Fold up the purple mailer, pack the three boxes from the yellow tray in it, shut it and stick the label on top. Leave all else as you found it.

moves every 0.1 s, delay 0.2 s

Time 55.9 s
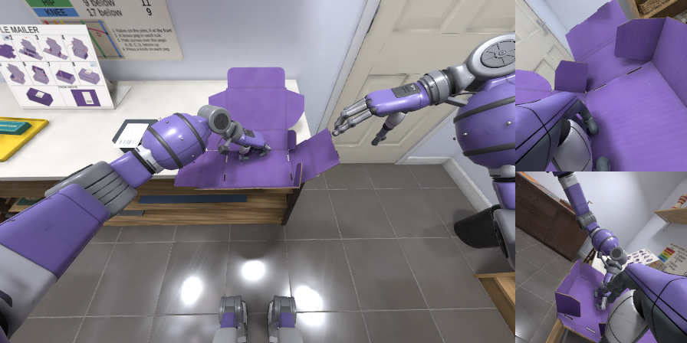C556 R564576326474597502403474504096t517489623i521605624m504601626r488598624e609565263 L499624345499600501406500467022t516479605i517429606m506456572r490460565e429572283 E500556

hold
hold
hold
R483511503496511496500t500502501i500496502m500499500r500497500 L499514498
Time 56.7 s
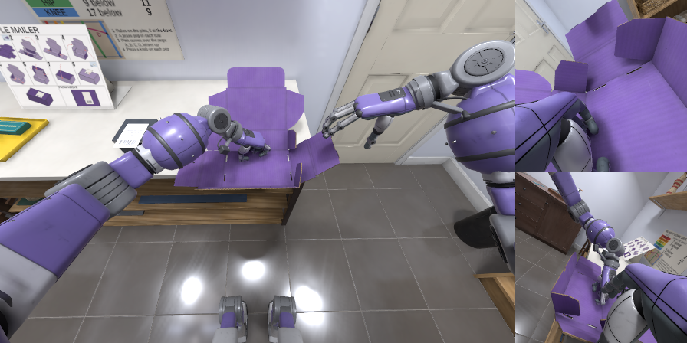C556 R555582327481598500405482525096t515490623i521602625m504605625r488603621e608569261 L499624345499600501406500467022t516479605i517429606m506456572r490460565e429572283 E500556

R455521496486526492500
R454520492484525492500m500498500
R456520489483525493500
R462522484485526493500
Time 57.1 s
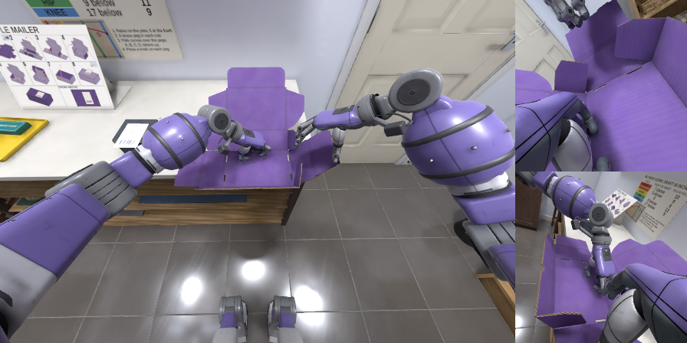C556 R537591325492599487421502561094t515492624i521601625m504601625r488602621e600574266 L499624345499600501406500467022t516479605i517429606m506456572r490460565e429572283 E500556

R467526477487527493500
R476530476493523495500
R483533479497519497500
R491531490501511499500
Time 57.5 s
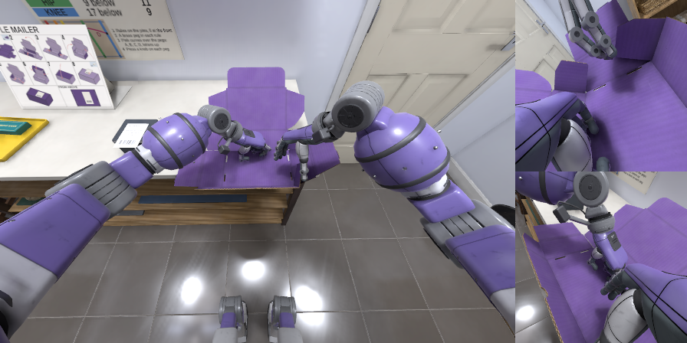C556 R522603315494595469452524585094t515492624i521601625m504601625r488602621e591580267 L499624345499600501406500467022t516479605i517429606m506456572r490460565e429572283 E500556

R497526502502505501500
R500517514500501500500
R500507520497499499500
R499502522495499498500
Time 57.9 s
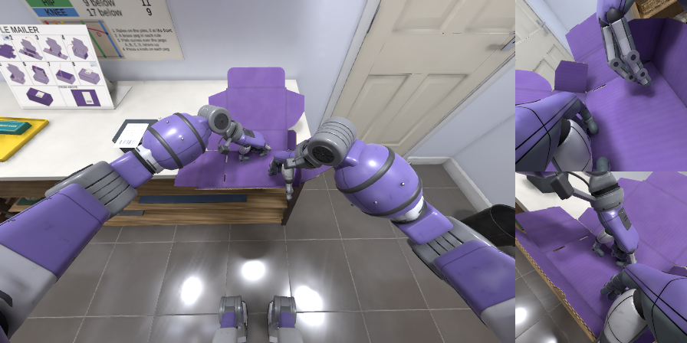C556 R519613313491595471462523589094t515492624i521601625m504601625r488602621e589585263 L499624345499600501406500467022t516479605i517429606m506456572r490460565e429572283 E500556

R500504521495499498500
R501510515t498505501 L499513498
R501514509t497507502 L499510498
R501512503499500500500t497507502 L498501498
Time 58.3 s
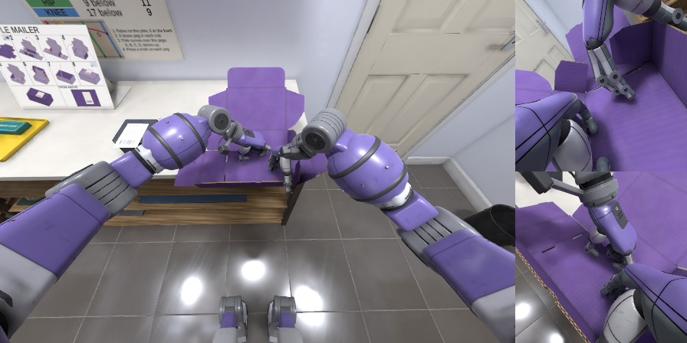C556 R519613320494594465461530587096t517487623i521601625m504601625r488602621e585583269 L499624345499600501406500466022t516479605i517428606m506456572r490460565e429572283 E500556

Rt497507501m499503500 L495490498500501499500e489494499
R501509499t498506501m499505500 L482477497505505497500m500500501
Rt499505501m498506500r499503500 L466469496512508494500i500499500m500500502r500500501
Rm498507500 L451470494516512492500t500501500
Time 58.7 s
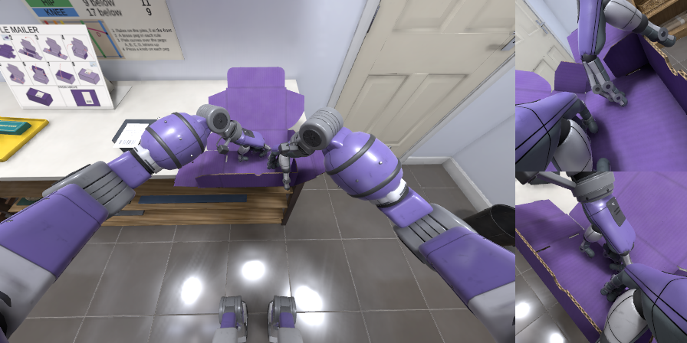C556 R518615322493594467461528588090t514494625i521601625m505597625r488599621e585583268 L495619344501600503405502469025t516481606i516425608m506456572r490460565e424569282 E500556

Rt499501500m498508500r498505500 L442471494519514491500r500500501
Rt500501500m498509500 L439473496520516490500
L442476501521516490500
Rt500499500m498510500r499505500 L457485519522516490500
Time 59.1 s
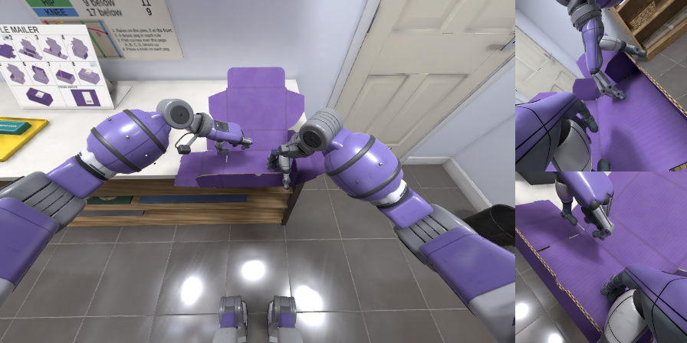C556 R518615322493594467461528588089t514495625i521601625m505597625r488600621e585584268 L477608342513596525402517487026t516481606i516425607m506456574r490460566e404567268 E500556

Rm498511500r499506500 L471495537522516490500
Rt500499500 L484503547520516491500
Rm498511499 L489505547519514492500
Rt501500500m498512499r499506499 L494513538515511493500
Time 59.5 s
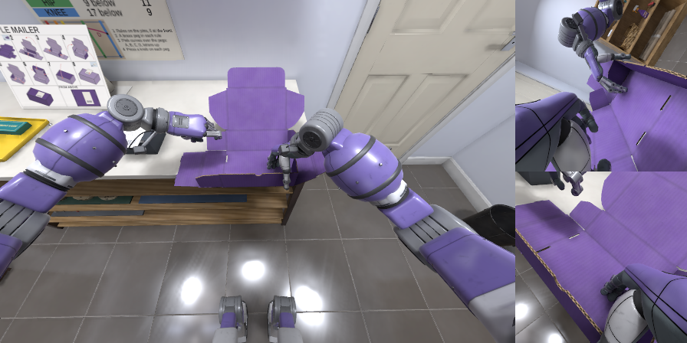C556 R518615322493594468461527588091t514493624i521601625m504599625r488600622e585584268 L461602352534581547406530517026t516482606i516425607m506456574r490460566e406569268 E500556

Rr499507499 L497522524509506496500
Rm498512499 L499522512505503499500
L499512506
Rm498513499r499508498
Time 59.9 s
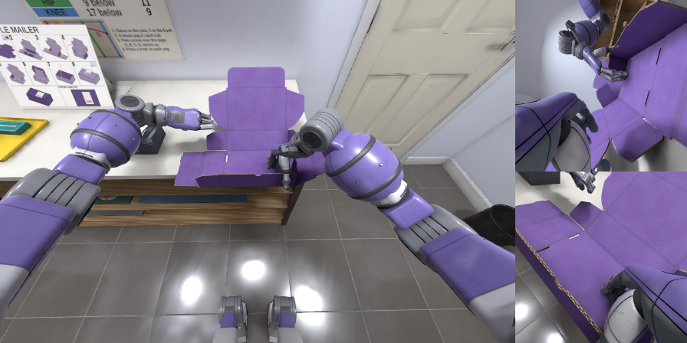C556 R518615322493594468461527588093t515493624i521601625m504599625r488600622e585584268 L459607365548568556412533535026t516482606i516425607m506456574r490460566e419569280 E500556

hold
hold
Rt499500500m498514498
hold
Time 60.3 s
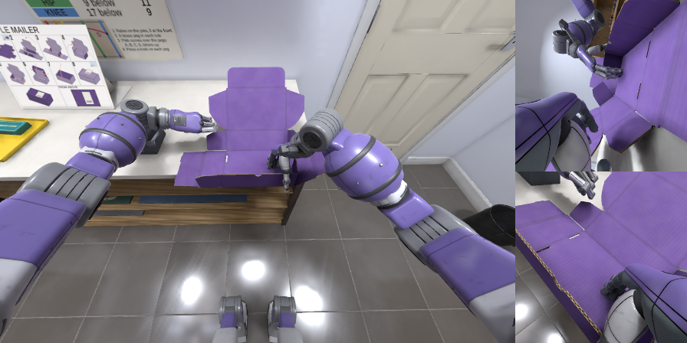C556 R518615322493594468461527588093t515492624i521601625m504600625r488602622e585584268 L459609366548568556412532536026t516482606i516425607m506456574r490460566e420569280 E500556

L500503502
Rm498514498r499505499 L500503503
Rm498515498
Rr499504499
Rt499501500r499501499
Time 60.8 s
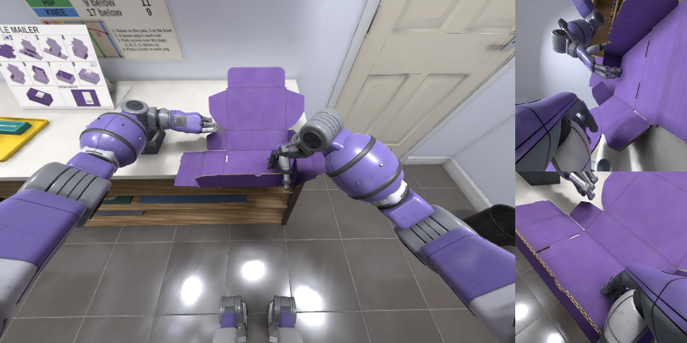C556 R518615322493594468461527588095t515492624i521601625m504602625r487605621e585584268 L459609366547568556412532536026t516482606i516425607m506456574r490460566e420569280 E500556

Rt499502500m499510500r499500500
Rm499509500r500498500 L500502502
Rm499508500r501496501 L502509505
Rm499508500r501496501 L506517507500501500500
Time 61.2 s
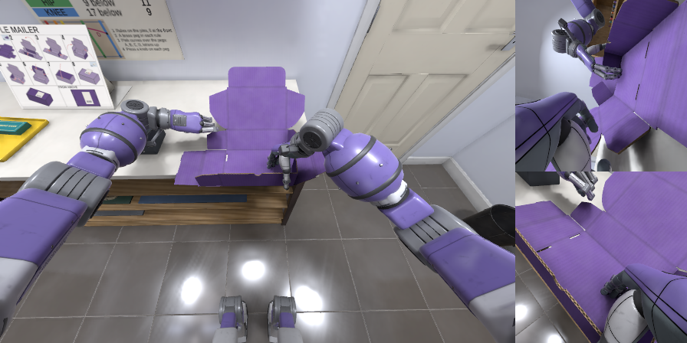C556 R518615322493595468461527588095t515493624i521601625m503605624r486606621e585584268 L459609366547568556412532536026t516482606i516425607m506456574r490460566e420569280 E500556

Rt500501500m499507501 L513520501
Rm500506501 L518516491499500500500
Rt500503500m499506501 L517502482497499500500e481518476
Rt500503501m499506501 L512485478495498500500e471511473
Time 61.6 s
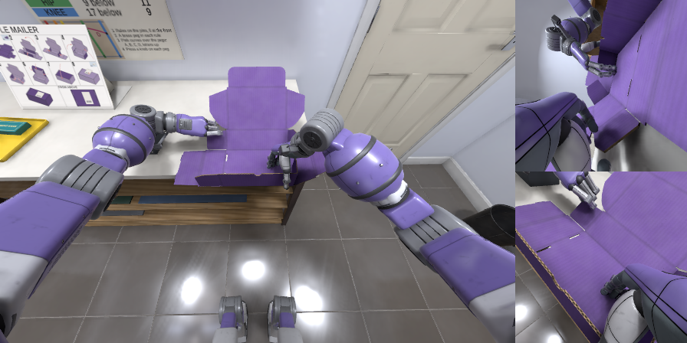C556 R518615322493595468461527588094t515494624i521601625m504604625r487602622e585584268 L464616366548568556412532536026t516482606i516425607m506456574r490460566e424570281 E500556

L514476477493497499500t501500500e471506475
Rm499505501 L520476479493497497500
L529481482496497498500
Rm500504501 L535489486
